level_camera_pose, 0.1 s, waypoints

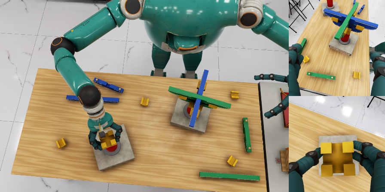R -146 989 200, 17 87 -47, -94 0 -34, 51, tips 0 -33 145, 12 35 146, -12 35 146. L 426 879 345, -76 64 -10, -10 4 99, 126, tips 0 75 145, 12 -74 147, -12 -74 147. Base. Camera 1168, -1 93 37, 100 1 0
R463747300517587453406500466051t500500500i500500500m500500500 L606720336424564490490504599126t500500500i500500500m500500500 B500500500

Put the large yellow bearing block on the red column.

R463748300517587453406499465037t500514497i500489498m500489498 B499500500
